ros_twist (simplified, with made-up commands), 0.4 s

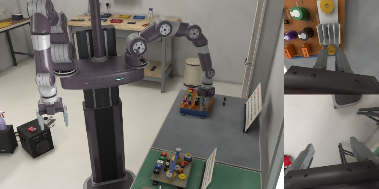R 320 -260 245, 0 0 -100, 0 100 0, 94. L 86 606 72, -1 0 -100, 77 64 0, 23. Base. Camera 1402 -137 938, -85 22 -47, 26 97 -1

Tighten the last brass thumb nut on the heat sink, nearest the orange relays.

right_twist: {linear: {x: 0.000, y: 0.000, z: 0.000}, angular: {x: 0.00, y: 0.00, z: 0.00}}
right_gripper: {position: 0.094}
left_twist: {linear: {x: -0.001, y: 0.002, z: 0.000}, angular: {x: 0.00, y: 0.00, z: -0.02}}
left_gripper: {position: 0.050}
cmd_vel: {linear: {x: 0.000, y: 0.000}, angular: {z: 0.000}}
